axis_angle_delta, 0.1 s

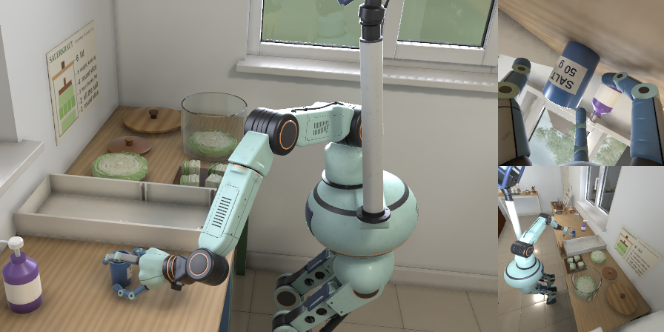R 510 464 45, 90 -27 -35, 29 96 1, 94, tips 0 -82 146, 35 21 147, -36 21 147. Base. Camera 135 1527 924, 6 -88 -47, -99 -10 5

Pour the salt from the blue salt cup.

position: 0.0 0.0 0.1; rotation: 0.63 -0.23 0.74 0.1; gripper: 9.3; thumb: 0.0 0.0 0.0; index: 0.1 0.0 0.0; middle: 0.0 0.0 0.0
